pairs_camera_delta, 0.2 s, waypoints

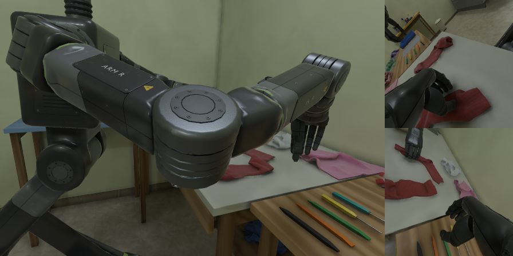R 265 63 556, -4 96 26, 42 -22 88, 37, tips 15 21 124, 21 73 125, 4 73 125, -12 73 122, -28 75 109. L 86 71 961, -4 96 29, -14 -29 95, 26, tips 15 -26 124, 21 -67 125, 4 -67 125, -13 -68 122, -28 -70 109. Base. Camera 1139, 4 -96 -26

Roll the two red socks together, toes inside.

R: position x=+0 y=+0 z=+0 rotation rx=+0.0 ry=-0.3 rz=-0.1 grip=-1 thumb thumb_x=+0 thumb_y=+0 thumb_z=+0 index index_x=+0 index_y=+0 index_z=+0 middle middle_x=+0 middle_y=-1 middle_z=+0 ring ring_x=+0 ring_y=-1 ring_z=+0 little little_x=+0 little_y=+0 little_z=+0 | L: position x=+0 y=+4 z=+1 rotation rx=+0.1 ry=-0.6 rz=-0.2 grip=-1 thumb thumb_x=+0 thumb_y=+0 thumb_z=+0 index index_x=+0 index_y=+0 index_z=+0 middle middle_x=+0 middle_y=-1 middle_z=+0 ring ring_x=+0 ring_y=+0 ring_z=+0 little little_x=+0 little_y=+0 little_z=+0 | base forward=+1 left=+0 turn_left=+0.0
